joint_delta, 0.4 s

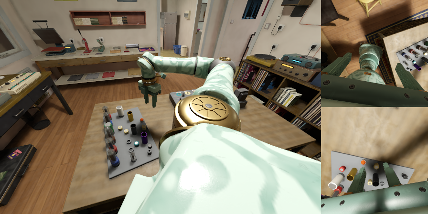R joints 97 106 -92 113 -125 109 83, 282 -536 167, 0 0 -100, -93 37 0, 44. L joints 136 10 -104 86 165 -107 104, 409 13 377, 0 0 -100, 0 -100 0, 110. Torso joints 375. Base. Head -72 39. Camera 75 -73 544, 24 -74 -63, -95 -31 0

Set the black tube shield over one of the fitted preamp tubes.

R485379469554513437718500 L500500500501500501500500 B500500500
